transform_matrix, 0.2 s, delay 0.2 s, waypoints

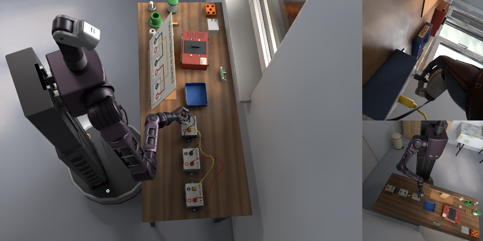R 437 -149 75, 72 -60 -35, 65 76 2, 4, tips 14 26 90, 15 47 92, 6 37 53, -8 36 47, -19 35 43. Base. Camera 57 -622 1503, 22 31 -92, 90 -43 7
matrix: -0.253 0.649 0.718 0.437 0.239 0.761 -0.603 -0.149 -0.938 0.019 -0.347 0.075; gripper: 0.004; thumb: 0.014 0.026 0.090; index: 0.015 0.047 0.092; middle: 0.006 0.037 0.053; ring: -0.008 0.036 0.047; little: -0.019 0.035 0.043
base: 0.000 0.000 0.000

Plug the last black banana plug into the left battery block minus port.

matrix: -0.252 0.649 0.717 0.437 0.238 0.760 -0.605 -0.150 -0.938 0.018 -0.346 0.075; gripper: 0.014; thumb: 0.014 0.019 0.090; index: 0.014 0.057 0.091; middle: 0.006 0.037 0.056; ring: -0.008 0.035 0.050; little: -0.018 0.034 0.045
